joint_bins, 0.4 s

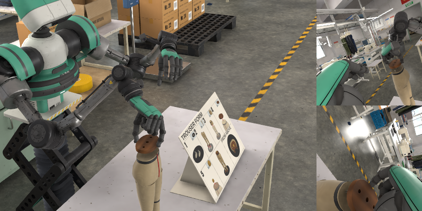R joints 58 20 -28 93 9 -102 4, 603 -230 395, 5 -43 -90, 99 10 0, 38, tips 16 10 124, 15 83 125, 6 45 63, -11 43 56, -22 41 51. L joints 43 37 -18 110 85 -62 -4, 505 72 462, 12 -62 -78, -61 57 -55, 96, tips 15 12 123, 21 -106 124, 4 -106 125, -13 -107 122, -28 -104 102. Torso joints 317. Base. Camera 1194 -1230 1103, -43 78 -45, 88 47 -3

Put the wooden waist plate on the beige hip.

124 128 127 129 127 131 130 61 128 128 128 128 128 128 128 128 128 128 128 128 128 128 128 128 128 128 128 128 128 128 255 128 128 128 128 128 128 128 128 128 128 128 128 128 128 128 128 128 128 128
